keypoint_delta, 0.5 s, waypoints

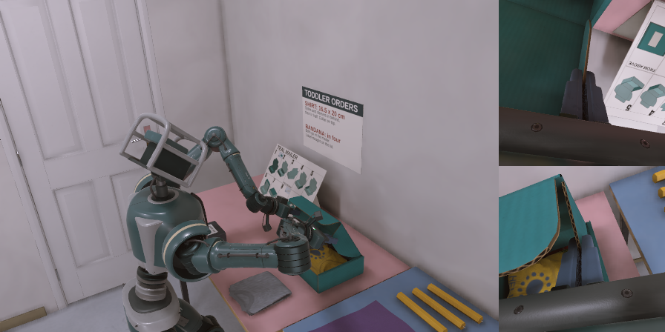R 231 862 1241, 79 50 36, 39 5 -92, 2. L 122 863 1448, 74 51 44, -53 5 85, 2. Base. Camera 1055, -3 41 91, 100 8 0

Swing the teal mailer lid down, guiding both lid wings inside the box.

R483529493511475507514476499 L483529490508476510513475503 B500500500
